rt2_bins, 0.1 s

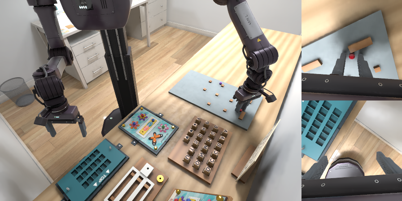R 519 -104 110, 17 -6 -98, -1 -100 6, 110. L 356 641 27, 0 0 -100, 36 -93 0, 26. Base. Camera 876 243 646, -69 -4 -72, 0 100 -5

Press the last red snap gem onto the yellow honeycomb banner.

0 128 128 128 128 128 128 0 128 128 128 128 128 128 255 128 128 128
